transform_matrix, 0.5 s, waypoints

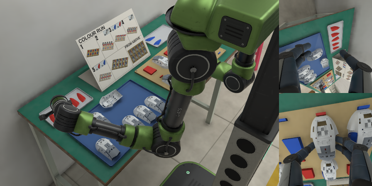R 397 -332 38, 1 1 -100, 4 100 1, 49, tips 0 -34 145, 12 33 147, -12 32 146. L 530 371 182, 43 -25 -87, 83 -27 49, 75, tips 0 47 145, 12 -46 147, -12 -46 146. Base. Camera -189 753 1050, 45 -55 -70, -77 -64 0
right matrix: -0.999 0.042 0.006 0.397 0.042 0.999 0.011 -0.332 -0.006 0.011 -1.000 0.038; gripper: 0.049; thumb: 0.000 -0.034 0.145; index: 0.012 0.033 0.147; middle: -0.012 0.032 0.146
left matrix: 0.356 0.827 0.434 0.530 0.930 -0.269 -0.250 0.371 -0.090 0.493 -0.866 0.182; gripper: 0.075; thumb: 0.000 0.047 0.145; index: 0.012 -0.046 0.147; middle: -0.012 -0.046 0.146
base: 0.000 0.000 0.000

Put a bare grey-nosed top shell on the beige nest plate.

right matrix: -0.999 0.041 0.009 0.397 0.041 0.999 0.011 -0.332 -0.009 0.011 -1.000 0.025; gripper: 0.048; thumb: 0.000 -0.035 0.145; index: 0.012 0.034 0.147; middle: -0.012 0.033 0.146
left matrix: 0.356 0.827 0.434 0.530 0.930 -0.269 -0.250 0.371 -0.090 0.493 -0.865 0.182; gripper: 0.076
